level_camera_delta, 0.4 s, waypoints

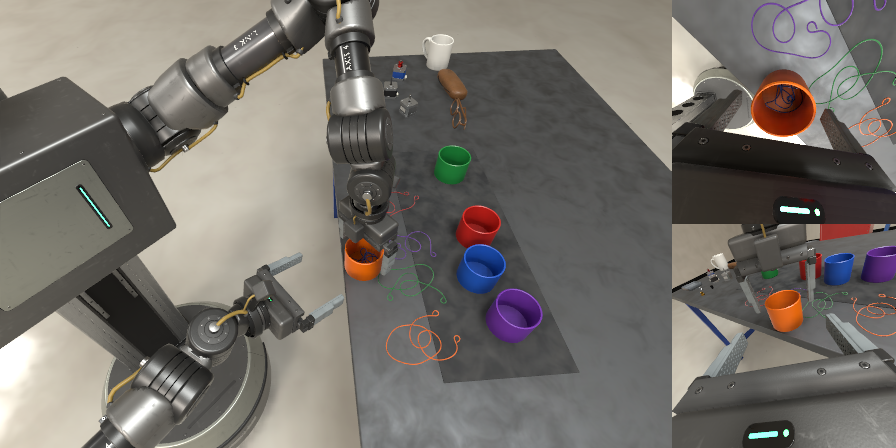R -41 596 356, 73 25 64, 66 0 -75, 110. L 55 622 441, 0 100 1, 66 1 -75, 110. Camera 679, 0 77 63, 100 1 0

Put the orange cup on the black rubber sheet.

R492494494499499500500 L500510500500501500500
